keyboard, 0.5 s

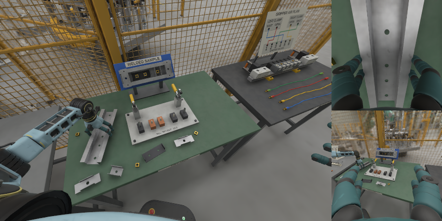R 368 254 135, -61 21 76, 78 3 62, 112, tips 19 -66 131, 19 66 131, -19 66 131, -19 -66 131. L -369 653 376, 0 100 0, 100 0 0, 100, tips 19 58 131, 19 -58 131, -19 -58 131, -19 58 132. Base. Camera 1506, 0 77 63, 100 0 0

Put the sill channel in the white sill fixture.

R> a1 L> a1 r37 e3 x17 thumb 0 -16 0 index 0 24 -5 middle 0 24 -5 ring 0 -24 -5
